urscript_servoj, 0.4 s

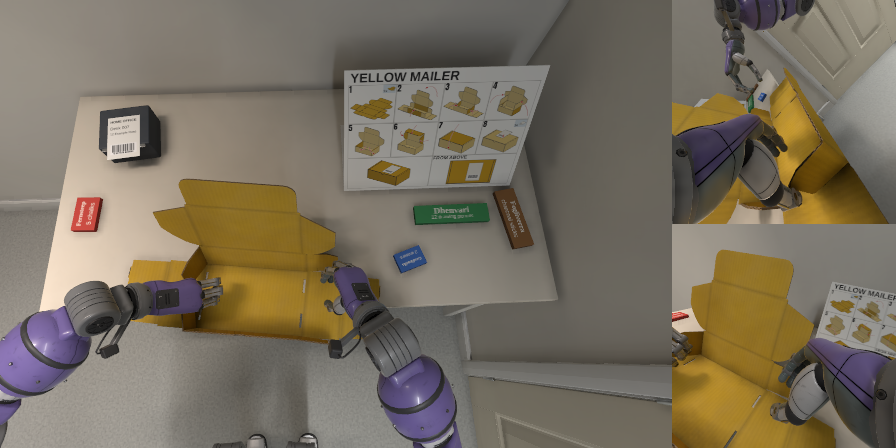R joints 45 40 -5 124 51 -79 35, 497 -183 917, 5 41 -91, 99 6 8, 32, tips 15 23 124, 21 70 125, 4 71 125, -12 71 121. L joints 75 47 -51 112 75 -63 -43, 497 96 866, 30 -1 -95, -5 100 -3, 59, tips 15 -10 125, 21 -84 126, 4 -84 126, -13 -85 121. Torso joints 389. Base. Camera 369 -189 1721, 32 -1 -95, 0 -100 1
servoj([0.7794, 0.6924, -0.0914, 2.1727, 0.8915, -1.3739, 0.6034]) # right
rq_move(170) # right
set_thumb([0.015, 0.023, 0.124]) # right
set_index([0.021, 0.070, 0.125]) # right
set_middle([0.004, 0.071, 0.125]) # right
set_ring([-0.012, 0.071, 0.121]) # right
servoj([1.3022, 0.8264, -0.8815, 1.9463, 1.3163, -1.0923, -0.7535]) # left
rq_move(97) # left
set_thumb([0.015, -0.010, 0.125]) # left
set_index([0.021, -0.084, 0.126]) # left
set_middle([0.004, -0.084, 0.126]) # left
set_ring([-0.013, -0.085, 0.121]) # left
set_torso([0.389])
set_base([0.000, 0.000, 0.0000])

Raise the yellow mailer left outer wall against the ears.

servoj([0.6950, 0.6316, 0.0288, 2.1070, 0.9341, -1.3032, 0.7126]) # right
rq_move(171) # right
set_thumb([0.015, 0.024, 0.124]) # right
set_thumb([0.015, -0.009, 0.125]) # left
set_base([0.000, 0.000, 0.0002])
